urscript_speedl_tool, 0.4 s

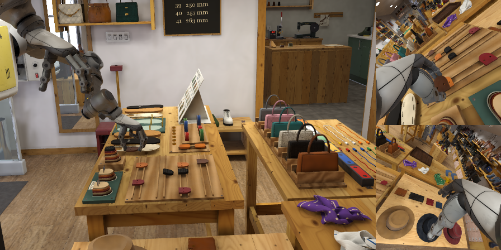R -312 183 962, 0 100 0, 98 0 -22, 104, tips 9 -10 133, 25 112 135, 7 113 135, -11 113 131. L -245 558 1528, 0 100 0, -100 0 -4, 45, tips 13 -19 134, 26 -80 136, 7 -81 135, -11 -45 61. Base. Camera 1521, -1 29 96, 100 3 0

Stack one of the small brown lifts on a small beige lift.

speedl(in_tool([-0.001, 0.001, 0.000, 0.00, 0.00, 0.00]), a=5) # right
rq_move(0) # right
set_thumb([0.000, 0.000, 0.000]) # right
set_index([0.000, 0.000, 0.000]) # right
set_middle([0.000, 0.000, 0.000]) # right
set_ring([0.000, 0.000, 0.000]) # right
speedl(in_tool([0.223, 0.097, 0.000, 0.00, 0.00, 0.00]), a=5) # left
rq_move(181) # left
set_thumb([0.000, 0.000, 0.000]) # left
set_index([0.000, 0.000, 0.000]) # left
set_middle([0.000, 0.000, 0.000]) # left
set_ring([0.000, 0.000, 0.000]) # left
set_base([0.000, 0.000, 0.000])
